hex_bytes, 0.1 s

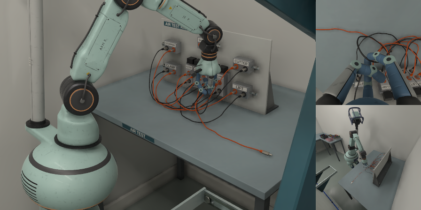R 172 634 1446, -2 99 11, -23 -11 97, 10, tips 0 27 99, 6 1 144, -5 1 144. Base. Camera 778, -2 43 90, 100 4 0

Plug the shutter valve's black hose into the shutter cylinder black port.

82B82C75C800800800FFF8007F37F7800800800800800800800800800
